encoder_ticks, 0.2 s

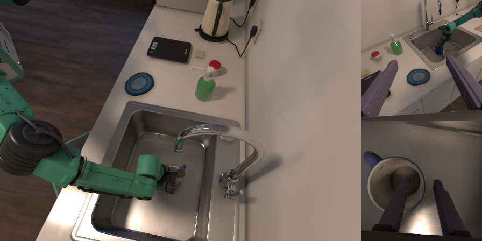R joints 35 79 -82 52 -66 28 5, 371 -601 815, 26 -22 -94, -66 -75 -1, 38. L joints 39 46 5 116 -69 88 -25, 363 97 1321, 24 -89 -38, -97 -25 -2, 80. Torso joints 849. Camera 264 -718 1581, 34 39 -85, 82 -56 7
2443,2949,1114,2638,1296,2369,2105,38,2487,2574,2101,3367,1264,3048,1768,80,849

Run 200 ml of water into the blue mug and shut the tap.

2447,2955,1113,2647,1286,2369,2115,38,2486,2574,2103,3368,1264,3049,1769,80,849
